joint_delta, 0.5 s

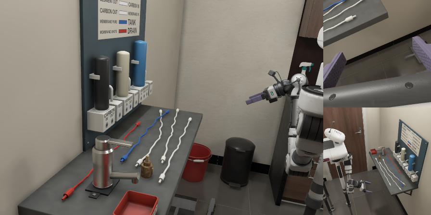R joints 106 38 -11 118 -104 111 -21, 378 -461 130, 83 -17 -53, -24 -97 -8, 110. Torso joints 580. Camera 569 839 466, 17 -93 -31, -98 -20 7

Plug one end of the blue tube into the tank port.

R520511387543414432605456
